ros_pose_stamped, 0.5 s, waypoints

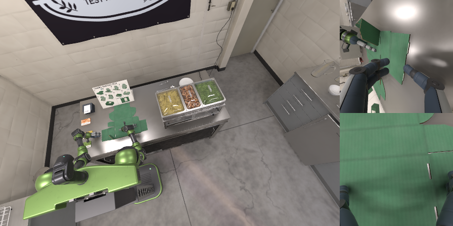R 611 -71 1, 47 -4 -88, -3 -100 3, 126, tips 0 -103 127, 12 102 129, -12 102 128. L 593 264 43, -2 -79 -61, 2 61 -79, 30, tips 0 24 145, 12 -23 146, -12 -23 146. Base. Camera -130 -469 1575, 44 -8 -89, -28 -96 -5
right_pose: {position: {x: 0.6105, y: -0.0707, z: 0.0009}, orientation: {x: 0.969, y: -0.009, z: 0.245, w: 0.017}}
right_gripper: {position: 0.1261}
right_thumb: {thumb_x: 0.0000, thumb_y: -0.1028, thumb_z: 0.1268}
right_index: {index_x: 0.0115, index_y: 0.1016, index_z: 0.1291}
right_middle: {middle_x: -0.0115, middle_y: 0.1023, middle_z: 0.1285}
left_pose: {position: {x: 0.5934, y: 0.2635, z: 0.0425}, orientation: {x: -0.013, y: -0.898, z: 0.439, w: 0.003}}
left_gripper: {position: 0.0295}
left_thumb: {thumb_x: 0.0000, thumb_y: 0.0238, thumb_z: 0.1452}
left_index: {index_x: 0.0115, index_y: -0.0228, index_z: 0.1462}
left_middle: {middle_x: -0.0115, middle_y: -0.0228, middle_z: 0.1462}
base: {forward: 0.0000, left: 0.0000, turn_left: 0.000}

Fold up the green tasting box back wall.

right_pose: {position: {x: 0.6056, y: -0.0734, z: -0.0198}, orientation: {x: 0.970, y: -0.002, z: 0.242, w: 0.029}}
right_thumb: {thumb_x: 0.0000, thumb_y: -0.0916, thumb_z: 0.1351}
right_index: {index_x: 0.0115, index_y: 0.1024, index_z: 0.1283}
right_middle: {middle_x: -0.0115, middle_y: 0.0865, middle_z: 0.1393}
left_pose: {position: {x: 0.5953, y: 0.2494, z: 0.0280}, orientation: {x: -0.014, y: -0.898, z: 0.439, w: 0.005}}
left_gripper: {position: 0.0301}
left_thumb: {thumb_x: 0.0000, thumb_y: 0.0245, thumb_z: 0.1457}
left_index: {index_x: 0.0115, index_y: -0.0236, index_z: 0.1468}
left_middle: {middle_x: -0.0115, middle_y: -0.0236, middle_z: 0.1468}
base: {forward: 0.0003, left: 0.0002, turn_left: 0.000}
